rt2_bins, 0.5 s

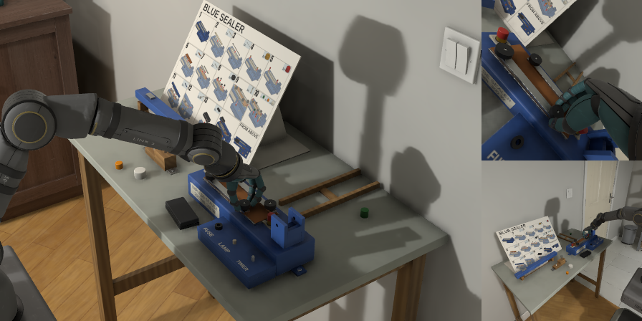R 593 -75 80, 0 0 -100, 99 13 0, 22, tips 10 22 105, 17 57 105, 3 56 105. Base. Camera -109 -1179 1018, 45 71 -54, 85 -53 0

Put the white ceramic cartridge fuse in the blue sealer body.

0 128 128 128 128 128 128 147 129 124 128 129 131 128 128 132 128 128 128 128
